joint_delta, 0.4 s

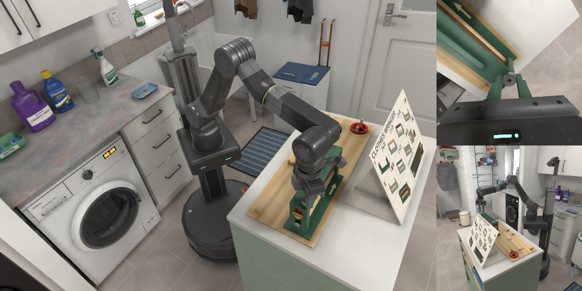R joints -20 47 55 0 78 -62, 668 156 199, 0 0 -100, 99 -14 0, 29. Torso joints 494. Base. Camera 1128 -175 937, -74 15 -66, 33 93 -15

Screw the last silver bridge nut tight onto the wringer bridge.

R500505509500485500471
